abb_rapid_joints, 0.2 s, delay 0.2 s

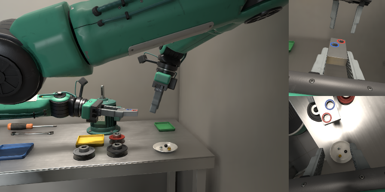R joints 19 109 -30 107 120 -70 -67, 430 -553 154, 9 27 -96, 94 -35 -1, 52. L joints 67 -15 -87 68 -46 20 -69, 461 -439 132, -17 -98 -13, -98 17 0, 36. Torso joints 611. Camera -313 -396 327, 97 -16 -18, -16 -99 0
T_ROB_R: MoveAbsJ [19.2,108.8,-29.6,107.0,120.0,-69.5,-66.8], vmax, fine, tool0;
T_ROB_R: g_MoveTo 51.8;
T_ROB_L: MoveAbsJ [66.7,-14.5,-86.6,67.8,-46.4,19.6,-69.3], vmax, fine, tool0;
T_ROB_L: g_MoveTo 35.8;
Set_torso [611.0];

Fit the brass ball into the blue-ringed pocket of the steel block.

T_ROB_R: MoveAbsJ [12.8,111.0,-32.8,107.7,111.0,-62.5,-53.8], vmax, fine, tool0;
T_ROB_R: g_MoveTo 23.5;
T_ROB_L: MoveAbsJ [66.5,-14.5,-86.3,67.8,-46.4,19.7,-69.5], vmax, fine, tool0;
T_ROB_L: g_MoveTo 1.2;
